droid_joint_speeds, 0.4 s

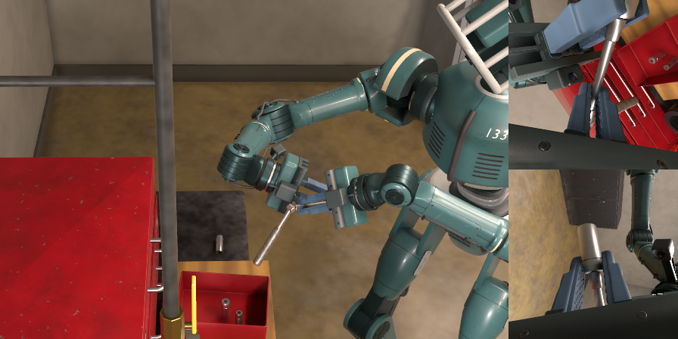R joints 71 36 -51 74 141 -98 6, 459 -107 280, -48 83 -29, -35 12 93, 21. L joints 95 17 -75 84 -85 51 -127, 536 -118 310, 28 -78 -56, 38 63 -68, 7. Torso joints 394. Camera 1530 588 1426, -58 -49 -65, -67 74 4

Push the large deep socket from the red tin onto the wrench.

[0.01, -0.02, 0.00, -0.04, -0.01, -0.02, -0.01, 1.00, 0.00, 0.00, 0.00, 0.00, 0.00, 0.00, 0.00, 1.00, 0.000]
